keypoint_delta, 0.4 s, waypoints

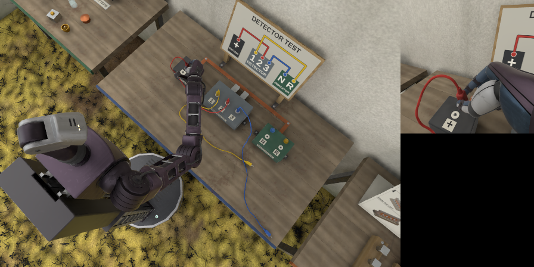R -46 1000 601, -46 73 51, 61 -16 78, 4, tips 13 27 104, 13 49 105, 6 38 53, -8 35 47, -18 35 43. Base. Camera 1204, 1 96 27, 100 -1 0

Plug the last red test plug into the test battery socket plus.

R506555544477478504474486496t501510497i502489496m500500500r500500500l500499501
